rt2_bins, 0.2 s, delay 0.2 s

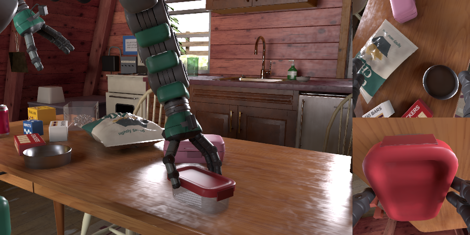R 489 -451 62, -19 -39 -90, 90 -44 0, 98, tips 0 -58 146, 12 58 146, -12 57 147. L 582 53 327, 37 -44 -82, -93 -12 -35, 126, tips 0 75 145, 12 -74 147, -12 -74 147. Camera -184 -720 321, 89 42 -17, 43 -90 1

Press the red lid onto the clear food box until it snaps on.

0 126 129 150 131 125 128 34 128 128 128 128 128 128 128 128 128 128 128 128 128 128 128 0 128 128 128 128 128 128 128 128 128
